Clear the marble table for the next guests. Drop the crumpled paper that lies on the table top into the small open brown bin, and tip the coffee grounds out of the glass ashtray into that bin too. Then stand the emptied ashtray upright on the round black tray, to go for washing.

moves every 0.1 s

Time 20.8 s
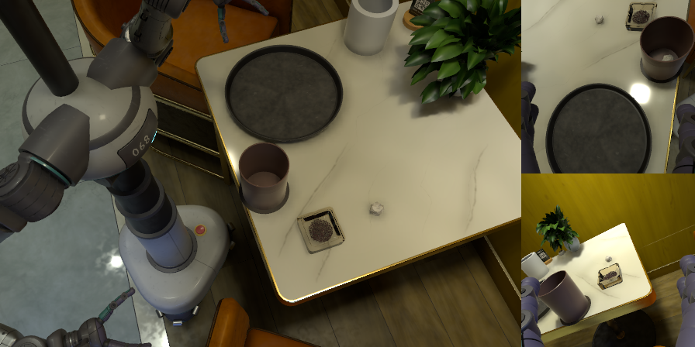C563 R442701279594507535530538412083t500450596i508549597m492549597e353693290 L486677424552573455417530454083t500550596i508451597m492451597e459623393

hold
L500499500t500496500i500504500m500504500
Lt500493500i500507500m500507500
L500499500t500490500i500510500m500510500
Lt500490500i500510500m500510500
Lt500491502i500507502m500507502
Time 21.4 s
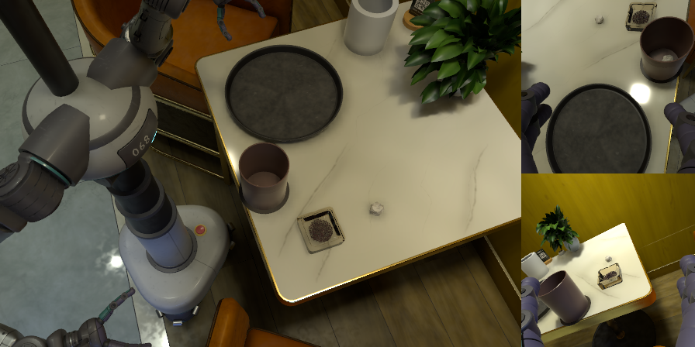C563 R442701279594507535530538412083t500450596i508549597m492549597e353693290 L486676424552573455417530454069t500540596i508461597m492461597e459623393

Lt500503500i500500499m500500499
Lt500502499i500501499m500501499
Lt500501499i500502499m500502499
Lt500497499
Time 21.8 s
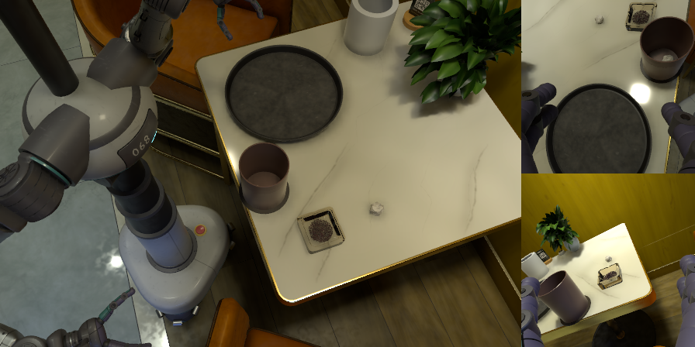C563 R442701279594507535530538412083t500450596i508549597m492549597e353693290 L486676424552573455417530454065t500540596i508464597m492464597e459623393

Lt500491500i500507500m500507500
L501500501t500499500i500501500m500501500
L504502502502501501500t500496500i500504500m500504500
L509505503504502502500t500502500i500497500m500497500
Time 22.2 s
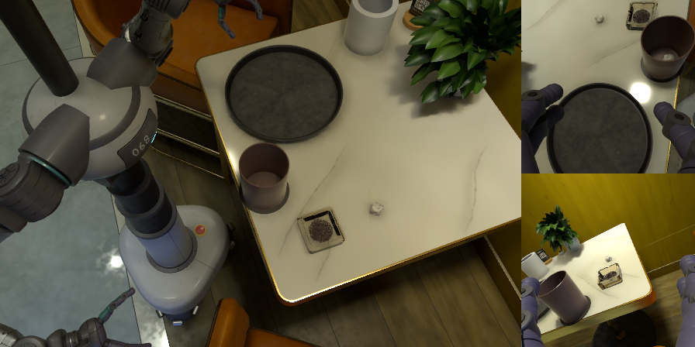C563 R442701279594507535530538412083t500450596i508549597m492549597e353693290 L487677425551574456416530454057t500535596i508467597m492467597e460623393

L515509504506503503500e508503502
L522514505508504504500e510503504
L528518505509506504500e514506505
L535522502509507503500e517509505
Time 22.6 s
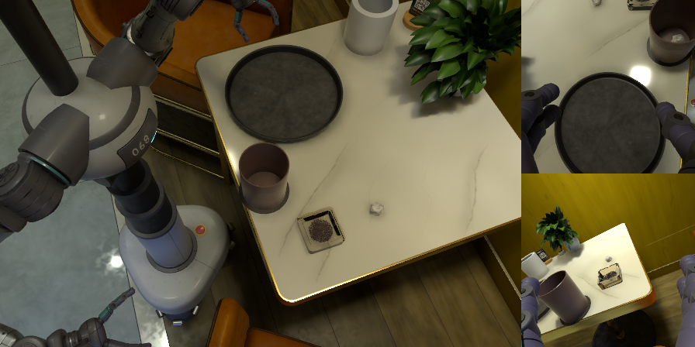C563 R442701279594507535530538412083t500450596i508549597m492549597e353692290 L496683427544581462412530464060t500536596i508465597m492465597e465625394

L542526497509507502500e519511505
L547530490508508500500e521512505
L551533481506508498500e522514505
L552535472503507496500e521516505
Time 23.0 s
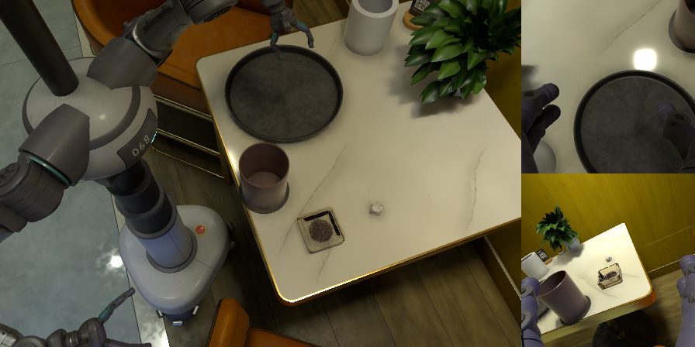C563 R442701279594507535530538412083t500450596i508549597m492549597e353692290 L517696422539586467408533478061t500536596i508465597m492465597e474630396

L551536462500505495500e521518506
L549534453496502494500e520519506
L545530447492498493500e518519506
L540524443489495493500e517520507
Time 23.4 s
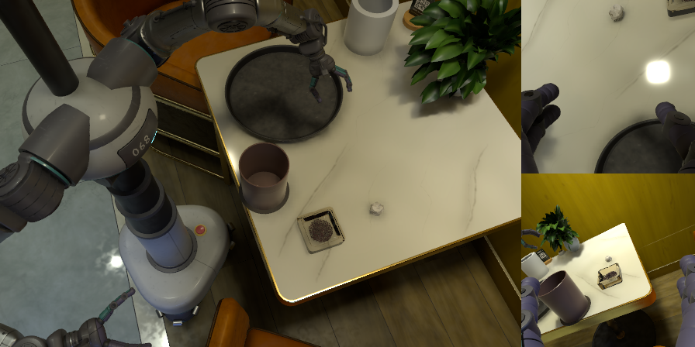C563 R442701279594507535530538412083t500450596i508549597m492549597e353693290 L538711402545580461411540479061t500536596i508465597m492465597e483639399

L535517443486492494500e515519507
L530510446484489496500e513518507
L525503451484487498500e511517507
L521498459484487500500e509516506
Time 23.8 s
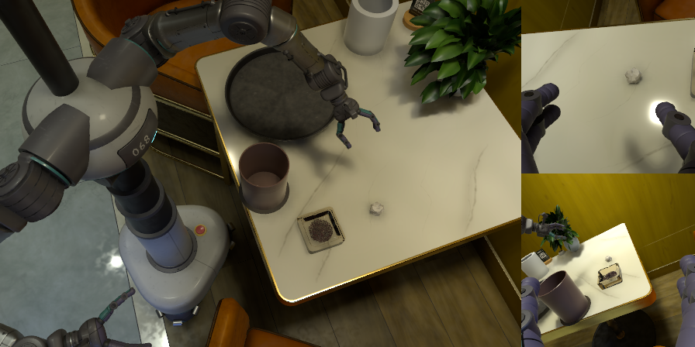C563 R442701279594507535530538412083t500450596i508549597m492549597e353693290 L552716378557567453419538456061t500536596i508465597m492465597e489647402

L518494467484487502500e508514506
L515492474485487503500e507512506
L512492481487488504500e505510505
L510494487489490504500e504509504
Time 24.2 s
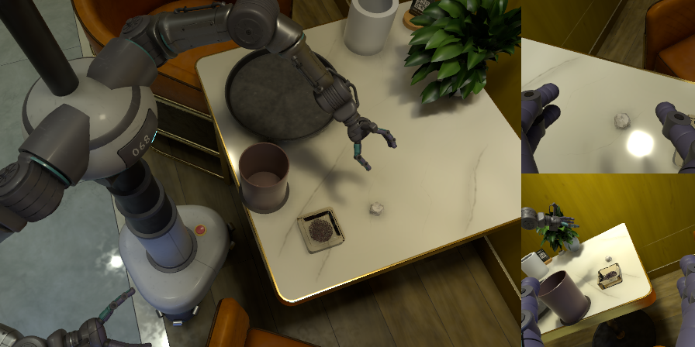C563 R442701279594507535530538412083t500450596i508549597m492549597e353693290 L559713366564559451428522434061t500536596i508465597m492465597e492653404

L507494491492492503500e504507502
L504496495495495502500e502504502
L502498498e501502501
Le500501500
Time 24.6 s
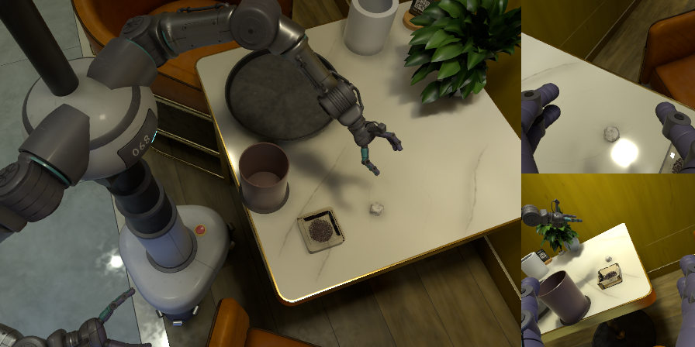C563 R442701279594507535530538412083t500450596i508549597m492549597e353692290 L562711363566557451433514427061t500536596i508465597m492465597e493655405

hold
L499500500500500500500
hold
R500501500 L500501500
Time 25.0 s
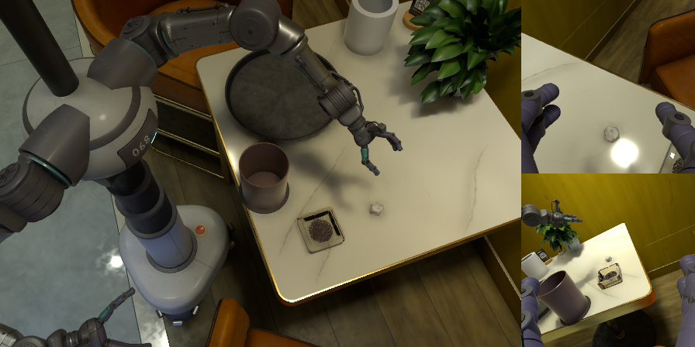C563 R442701279594507535530538412083t500450596i508549597m492549597e353693290 L561711363566557451433514427061t500536596i508465597m492465597e493655405

R500505500e500505500 L500505500e500506501
R500510500e500511500 L500510500e500511501
R500515500e500517500 L500515500e500516501
R500520500e500520500 L500520500e500520499
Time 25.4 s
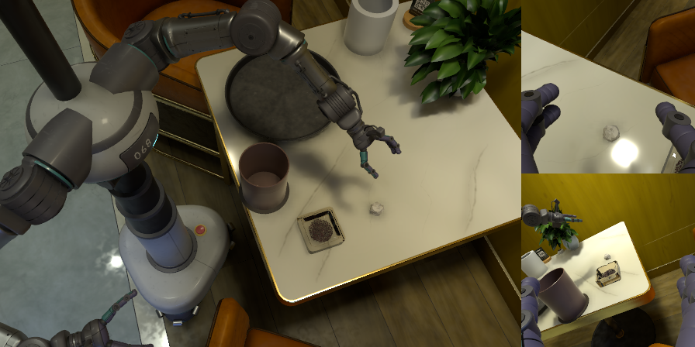C563 R442706279594507535530538412083t500450596i508549597m492549597e353697290 L562716363566557451433514427061t500536596i508465597m492465597e493659405

R500525500e500522500 L500525500e500523497
R500526500e500522500 L500525500e501523497
R500522500e500521500 L500522500e500521499
R499520501e500520500 L500520500e500520500
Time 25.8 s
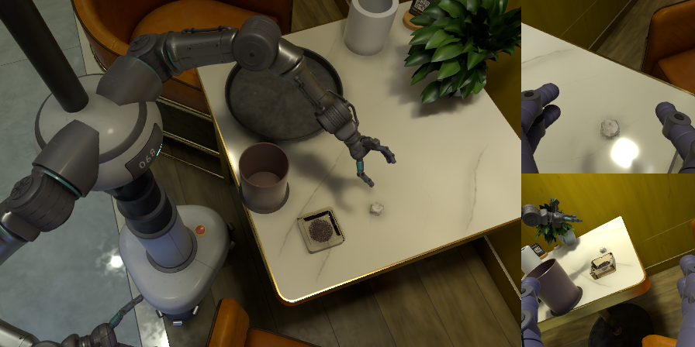C563 R442717279594507535530538412083t500450596i508549597m492549597e353707290 L562727363566557451433514427061t500536596i508465597m492465597e493669404

R499520501e500520500 L499520500e500520500
R500520500e500521500 L499520500e500520500
R500520500e500521500 L500520500e500521500
R500520500e500521500 L500520500e500521500
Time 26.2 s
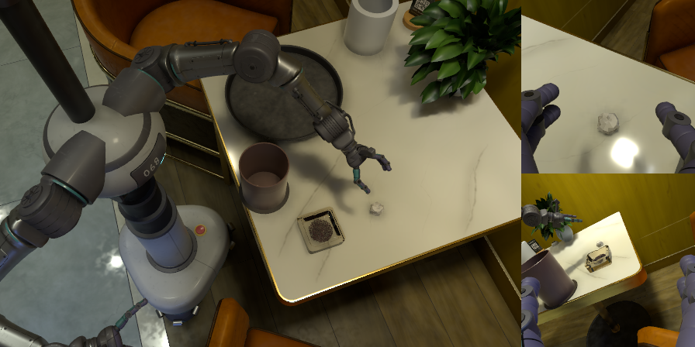C563 R442726279594507535530538412083t500450596i508549597m492549597e353716290 L561736363566557451433514427061t500536596i508465597m492465597e493679404

R500520500e500521500 L500520500e500521501
R500520500e500521500 L500520500e500521501
R500520500e500520500 L500520501e500520501
R500519500e500519500 L500519500e500519500
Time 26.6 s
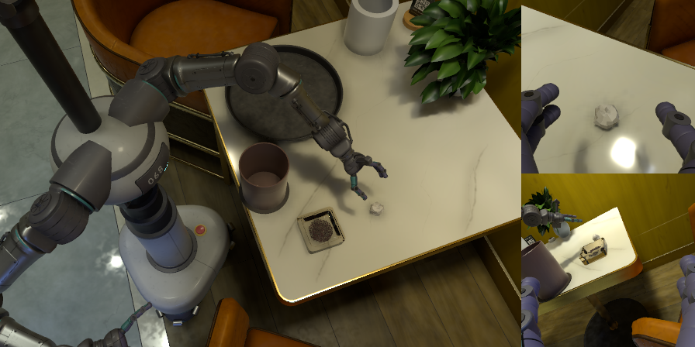C563 R442735279594507535530538412083t500450596i508549597m492549597e353725290 L561745363566557451433514427061t500536596i508465597m492465597e493688404

R500519500e500519500 L500519500e500519499
R500519500e500519500 L500519500e500519500
R500518500e500519500 L500518500e500519500
R500518501e500519500 L500518500e500519500
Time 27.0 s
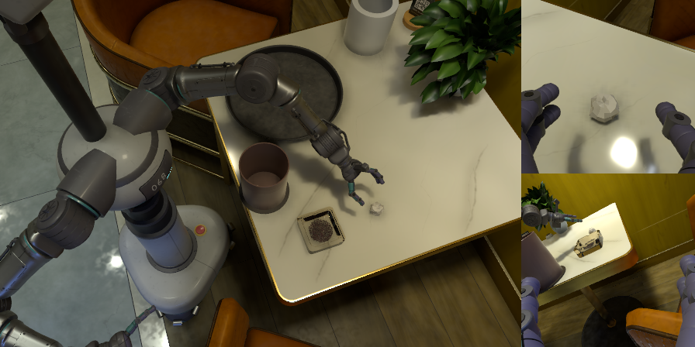C563 R442744279594507535530538412083t500450596i508549597m492549597e353734290 L562754363566557451433514427061t500536596i508465597m492465597e493696404

R500516501e499518500 L500516500e499518502
R500512500e499516500 L500511500e499515504
L499505500e500508503
R499501500 Le500502500
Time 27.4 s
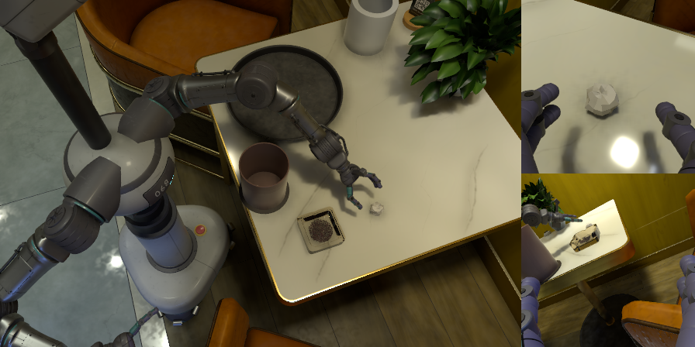C563 R442749279594507535530538412083t500450596i508549597m492549597e353740290 L561759363566557451433514427061t500536596i508465597m492465597e493702405

hold
hold
L501502500t500499500
L506511497t500496500i500504500m500504500
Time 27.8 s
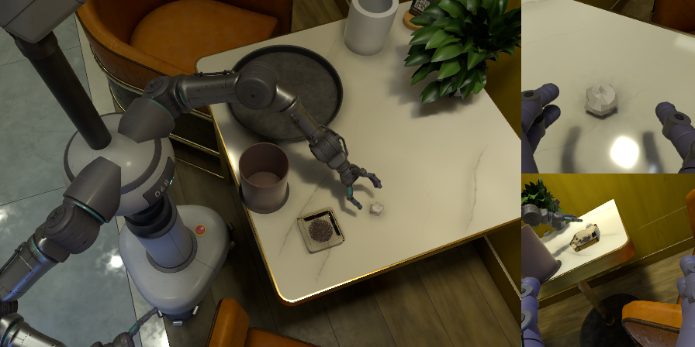C563 R442749279594507535530538412083t500450596i508549597m492549597e353740290 L562759363566557451433514427060t500536596i508465597m492465597e493703405

L512520494t500494500
L514525494t500483499i500513500m500513500
L514526496t500499500i500502500m500502500
R500500500 L512523497t500496500i500506500m500506500
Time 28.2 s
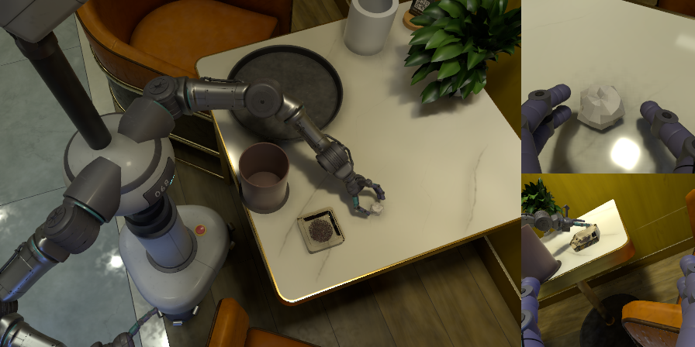C563 R442749279594507535530538412083t500450596i508549597m492549597e353740290 L566768360566557451433514427044t500526596i508472597m492472597e497721409

L508517498t500507500i500496500m500496500
L504510498
L501506499
Lt500505500
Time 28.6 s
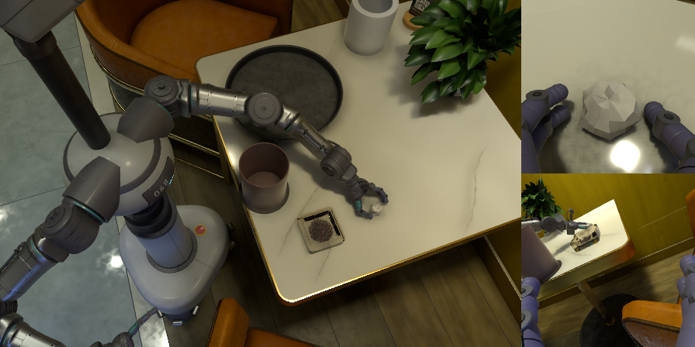C563 R442749279594507535530538412083t500450596i508549597m492549597e353740290 L570773360566557451434513426048t500529596i508470597m492470597e496730408

Lt500505500
Lt500506500
R501500500 L500503499t500507500
L500500499
L500499499t500507501
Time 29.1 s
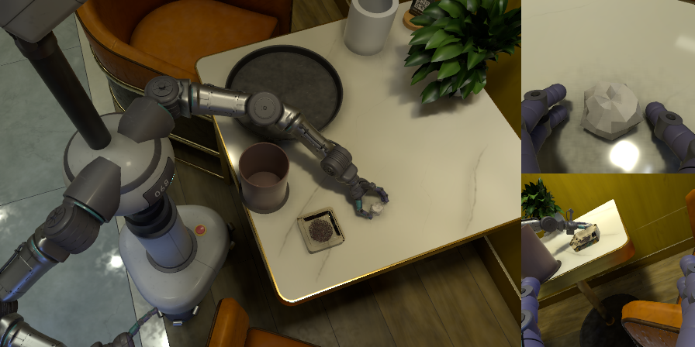C563 R442749279594507535530538412083t500450596i508549597m492549597e353740290 L570773360566557451434513426050t500530596i508469597m492469597e496729408

L499499499t500507500
Lt500506500
hold
hold
Lt500496500i500504500m500504500
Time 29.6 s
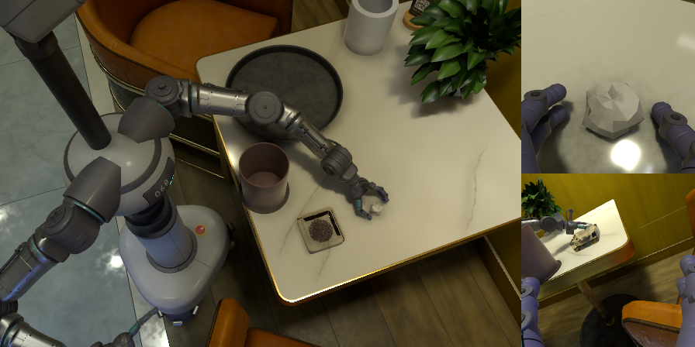C563 R442749279594507535530538412083t500450596i508549597m492549597e353740290 L570773361566557451434514426054t500534596i508469597m492469597e497729408

Lt500492500i500507500m500507500
Lt500488500i500510500m500510500
Lt500489500i500511500m500511500
Lt500491500i500511500m500511500
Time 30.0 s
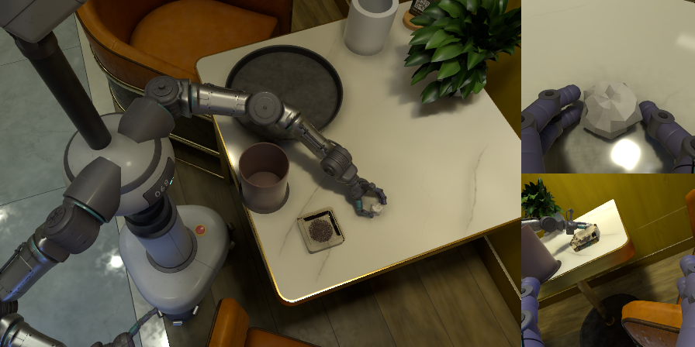C563 R442749279594507535530538412083t500450596i508549597m492549597e353740290 L570773360566557451433514427033t500523596i508479597m492479597e497729408

Lt500493500i500505500m500505500
Lt500499500i500501500m500501500
Lt500497499i500501499m500501499
L501489499t500498499i500502499m500502499
L503474499t500497499i500503499m500503499
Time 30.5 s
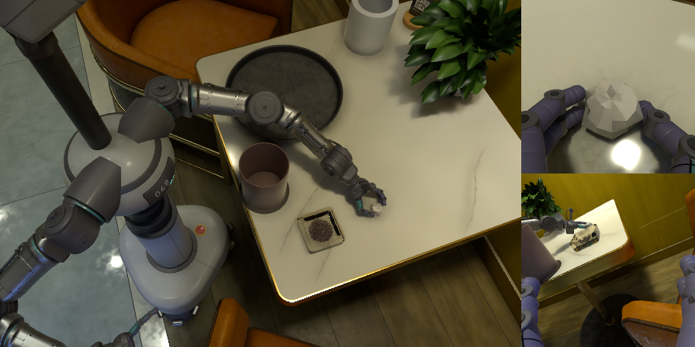C563 R442749279594507535530538412083t500450596i508549597m492549597e353740290 L570771360566557451433514427030t500522596i508481597m492481597e497728408

L501461500500500501500
L498452501502501502500
L492449502504502503500
L485450503506503504500e495466514
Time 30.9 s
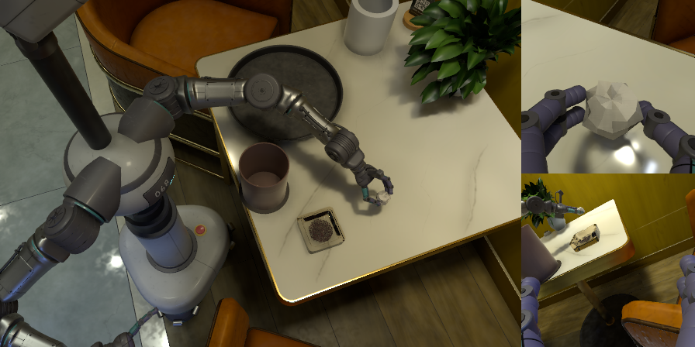C563 R442749279594507535530538412083t500450596i508549597m492549597e353740290 L569751360563561452432514428030t500522596i508481597m492481597e496714411

L477453504508503505500e491466517
L469457505509503505500e489466518
L462464507509503505500
L457471509508504505500
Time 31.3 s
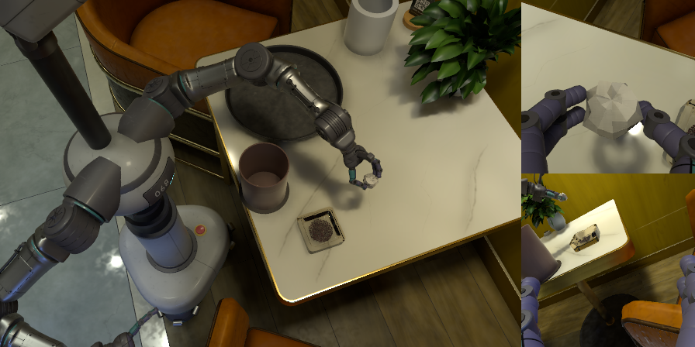C563 R442749279594507535530538412083t500450596i508549597m492549597e353740290 L555733363557571458427518434029t500522596i508481597m492481597e491699420

L454478509508504506500
L451484509509503506500
L450490509509503505500
L449496509508504505500e485489519
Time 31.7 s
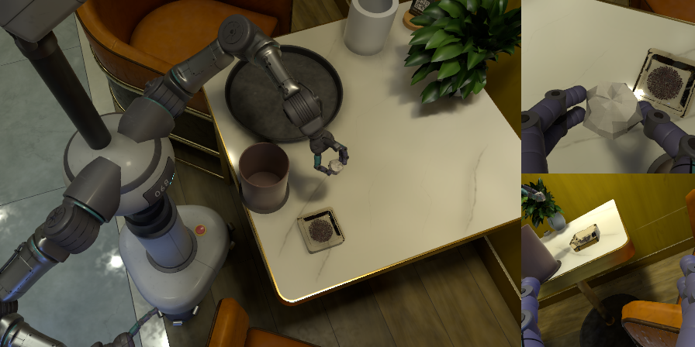C563 R442749279594507535530538412083t500450596i508549597m492549597e353740290 L534725367549580465423521440029t500522596i508482597m492481597e483689429

L448501509508504506500e487494518
L449505509508503506500
L450509509508503505500
L452514509507503505500
